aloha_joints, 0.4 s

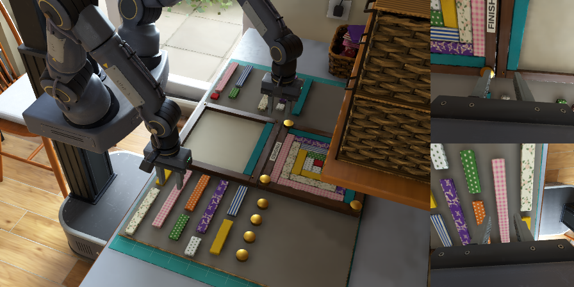R joints -3 27 -19 117 -20 34 92, 391 -289 827, 0 0 -100, -100 0 0, 41. L joints -10 58 7 71 -30 60 -60, 577 79 828, 0 -1 -100, -100 0 0, 40. Torso joints 470. Camera 785 -948 1716, -27 66 -70, 93 37 -1
[-0.166, 1.006, 0.126, 1.239, -0.515, 1.047, -1.039, 0.37, -0.056, 0.464, -0.330, 2.039, -0.344, 0.602, 1.610, 0.37, 0.470]

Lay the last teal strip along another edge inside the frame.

[0.010, 0.957, 0.123, 1.205, -0.517, 1.066, -1.237, 0.37, -0.056, 0.464, -0.330, 2.039, -0.344, 0.602, 1.611, 0.37, 0.470]
